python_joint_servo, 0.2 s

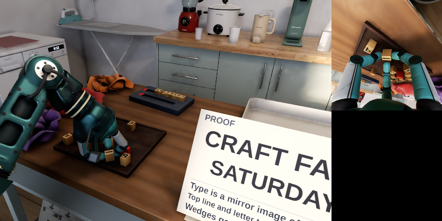R joints -11 -13 137 -40 -100 -95, 368 -14 34, 37 8 -92, -16 99 2, 23, tips 0 -21 152, 18 10 152, -15 8 151. Torso joints 690. Base. Camera 1 -355 406, 79 39 -47, 45 -89 2
arm.servo_j([-0.196, -0.229, 2.383, -0.705, -1.744, -1.663])
arm.gripper.move(0.023)
arm.move_thumb(0.000, -0.021, 0.152)
arm.move_index(0.018, 0.010, 0.152)
arm.move_middle(-0.015, 0.008, 0.151)
torso.move(0.690)
base.move(0.000, 0.000, 0.000)

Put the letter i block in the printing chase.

arm.servo_j([-0.196, -0.225, 2.392, -0.706, -1.753, -1.671])
arm.gripper.move(0.005)
arm.move_thumb(0.000, -0.017, 0.150)
arm.move_index(0.013, 0.008, 0.150)
arm.move_middle(-0.012, 0.007, 0.149)
